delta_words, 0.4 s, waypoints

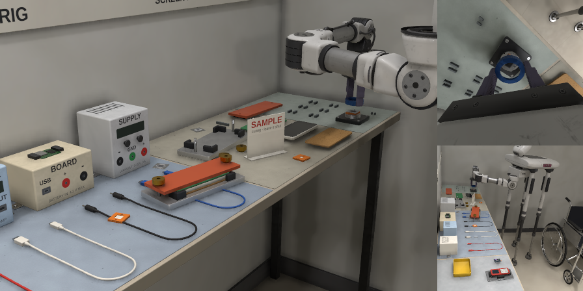R 429 456 1735, -1 100 1, 24 1 -97, 56. Base. Camera 524, 0 33 94, 100 1 0

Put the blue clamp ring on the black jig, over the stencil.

R down 14 near 1 tipaway 0 close 4 B500500500
